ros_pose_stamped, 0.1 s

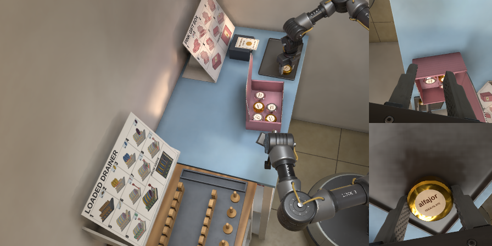R 522 -426 863, 3 -4 -100, -72 -70 0, 55. L 515 123 1018, 14 -48 -86, 96 -15 24, 36. Base. Camera 440 916 2382, 27 -49 -83, -94 -30 -13
right_pose: {position: {x: 0.5221, y: -0.4260, z: 0.8630}, orientation: {x: 0.921, y: -0.389, z: 0.023, w: 0.011}}
right_gripper: {position: 0.0550}
left_pose: {position: {x: 0.5151, y: 0.1225, z: 1.0182}, orientation: {x: 0.753, y: 0.605, z: -0.098, w: 0.241}}
left_gripper: {position: 0.0358}
base: {forward: 0.0000, left: 0.0000, turn_left: 0.000}

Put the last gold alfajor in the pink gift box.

right_pose: {position: {x: 0.5217, y: -0.4252, z: 0.8648}, orientation: {x: 0.921, y: -0.389, z: 0.024, w: 0.010}}
right_gripper: {position: 0.0496}
left_pose: {position: {x: 0.5149, y: 0.1225, z: 1.0182}, orientation: {x: 0.753, y: 0.605, z: -0.099, w: 0.241}}
